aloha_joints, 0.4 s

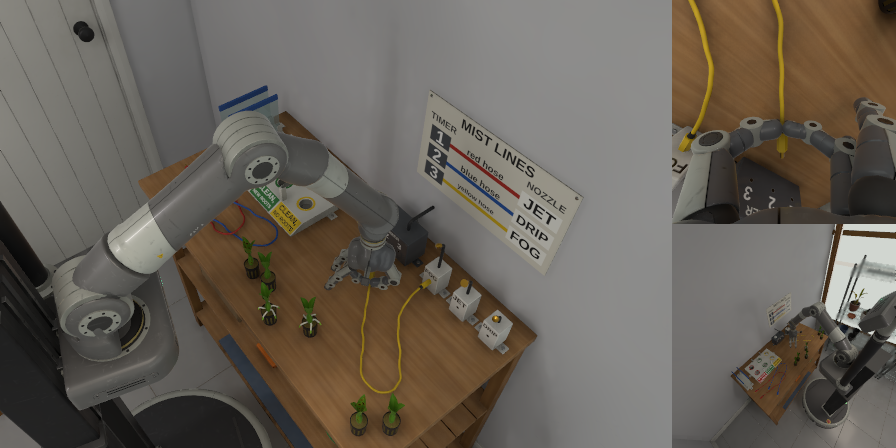R joints -3 50 2 95 -14 41 -146, 639 47 45, 0 0 -100, -79 61 0, 0, tips 0 -14 158, 30 99 175, 0 8 161, -30 98 175. Torso joints 876. Camera 240 -673 1258, 25 59 -77, 92 -39 0
[-0.050, 0.874, 0.040, 1.654, -0.238, 0.717, -2.549, 0.00, 0.000, -0.014, 0.158, 0.030, 0.099, 0.175, 0.000, 0.008, 0.161, -0.030, 0.098, 0.175, 0.876]

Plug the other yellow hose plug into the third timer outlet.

[-0.063, 0.794, 0.031, 1.667, -0.163, 0.728, -2.393, 0.00, 0.000, -0.006, 0.154, 0.030, 0.098, 0.176, 0.000, -0.006, 0.152, -0.030, 0.094, 0.176, 0.876]
